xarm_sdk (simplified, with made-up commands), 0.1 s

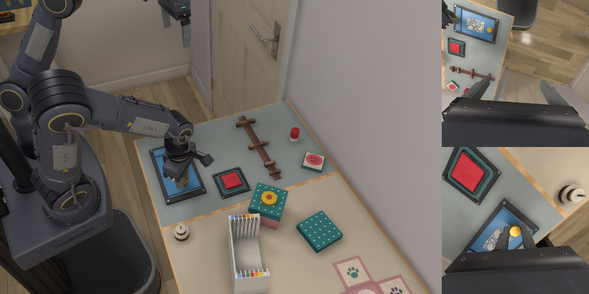R 353 -278 906, 0 0 -100, -83 -56 0, 25. L 521 20 1177, 0 0 -100, 0 100 0, 110. Base. Camera 101 -877 1794, 35 55 -76, 84 -54 0
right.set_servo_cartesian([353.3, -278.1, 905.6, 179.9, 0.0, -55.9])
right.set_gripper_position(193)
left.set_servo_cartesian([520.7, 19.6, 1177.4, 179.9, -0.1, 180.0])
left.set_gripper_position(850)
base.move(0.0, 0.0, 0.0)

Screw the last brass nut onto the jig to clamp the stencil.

right.set_servo_cartesian([353.3, -278.2, 903.8, 180.0, -0.4, -27.9])
right.set_gripper_position(0)
left.set_servo_cartesian([520.7, 19.6, 1177.3, 179.9, 0.0, 180.0])
